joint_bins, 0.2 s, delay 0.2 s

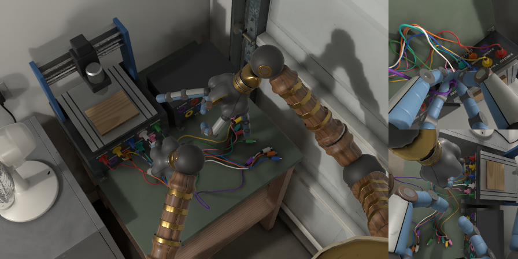R joints 48 47 -48 108 67 -102 73, 724 -225 1165, 27 50 -82, 81 -59 -9, 31, tips 0 -25 162, 146 0 158, 0 25 163, -146 0 158. L joints -3 36 -44 89 -1 -94 -37, 775 -96 981, 54 5 -84, -11 99 -2, 8, tips 0 13 178, 12 1 178, 0 -14 178, -15 0 179. Torso joints 451. Base. Camera 157 167 2301, 42 -27 -87, -58 -81 -3

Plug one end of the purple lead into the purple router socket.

128 128 128 128 128 128 128 41 128 128 128 128 128 128 128 128 128 128 128 128 147 116 106 132 97 152 107 0 128 128 128 128 128 128 128 128 128 128 128 128 128 128 128 128
